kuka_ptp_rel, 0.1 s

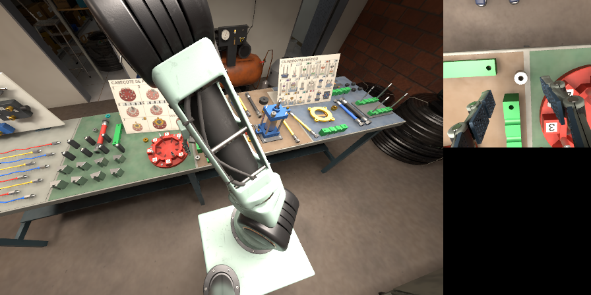R joints -44 30 -31 120 25 37 -15, 422 127 105, -1 0 -100, -20 98 0, 69. Torso joints 434. Base. Camera -10 116 700, 56 -15 -82, -26 -97 0

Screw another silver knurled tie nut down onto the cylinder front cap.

PTP_REL {A1 -0.17, A2 0.21, A3 0.19, A4 -0.18, A5 -0.29, A6 -0.06, A7 -0.29}
